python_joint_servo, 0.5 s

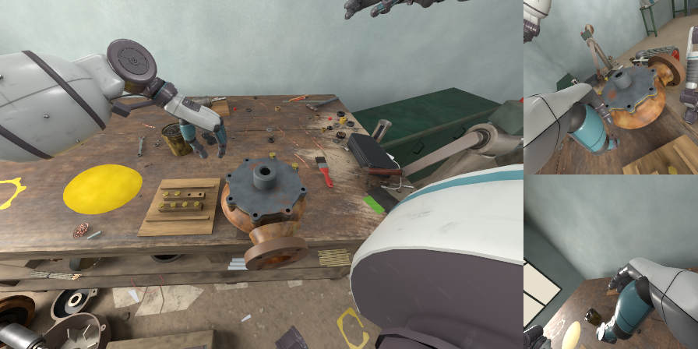R joints 33 137 -50 88 -134 -66 -34, 546 -679 507, 31 87 -38, 94 -34 -2, 84, tips 21 6 153, 30 110 155, 6 110 155. L joints 115 18 -83 93 119 -72 -55, 603 -178 216, -2 -3 -100, 59 80 -4, 12, tips 21 -35 153, 23 -81 155, 8 -54 93. Torso joints 426. Base. Head -38 48. Camera 202 -49 558, 53 -42 -74, -62 -78 0
right.servo_j([0.581, 2.393, -0.874, 1.535, -2.333, -1.154, -0.590])
right.gripper.move(0.084)
right.move_thumb(0.021, 0.006, 0.153)
right.move_index(0.030, 0.110, 0.155)
right.move_middle(0.006, 0.110, 0.155)
left.servo_j([2.010, 0.311, -1.447, 1.616, 2.069, -1.260, -0.965])
left.gripper.move(0.012)
left.move_thumb(0.021, -0.035, 0.153)
left.move_index(0.023, -0.081, 0.155)
left.move_middle(0.008, -0.054, 0.093)
torso.move(0.426)
base.move(0.000, 0.000, 0.000)
head.move(-0.670, 0.837)

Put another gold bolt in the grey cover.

right.servo_j([0.580, 2.393, -0.873, 1.534, -2.334, -1.153, -0.590])
right.move_middle(0.005, 0.111, 0.155)
left.servo_j([1.973, 0.443, -1.432, 1.542, 2.101, -1.372, -1.149])
left.move_index(0.023, -0.080, 0.154)
